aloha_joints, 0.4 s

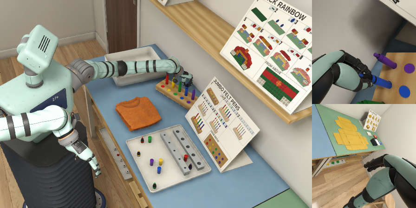R joints 139 71 -104 115 -110 81 -131, 477 -146 1188, 0 0 -100, 100 0 0, 81, tips 13 -10 103, 18 89 104, 3 90 105. L joints -1 61 32 74 56 -75 43, 352 764 902, -2 14 -99, -63 -77 -10, 6, tips 11 -31 105, 19 -51 106, 3 -48 105. Torso joints 245. Base. Camera 1005 -553 2064, -41 62 -67, 81 58 5
[-0.022, 1.069, 0.560, 1.298, 0.981, -1.313, 0.757, 0.08, 0.011, -0.031, 0.105, 0.019, -0.051, 0.106, 0.003, -0.048, 0.105, 2.419, 1.232, -1.811, 1.999, -1.915, 1.410, -2.293, 1.00, 0.013, -0.010, 0.103, 0.018, 0.089, 0.104, 0.003, 0.090, 0.105, 0.245, 0.000, 0.000, 0.000]

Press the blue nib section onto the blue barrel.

[-0.012, 1.059, 0.545, 1.273, 0.965, -1.284, 0.741, 0.00, 0.013, -0.042, 0.102, 0.018, -0.047, 0.105, 0.003, -0.044, 0.103, 2.418, 1.223, -1.811, 1.991, -1.913, 1.411, -2.294, 1.00, 0.013, -0.010, 0.103, 0.018, 0.089, 0.104, 0.003, 0.090, 0.105, 0.245, 0.000, 0.000, 0.000]
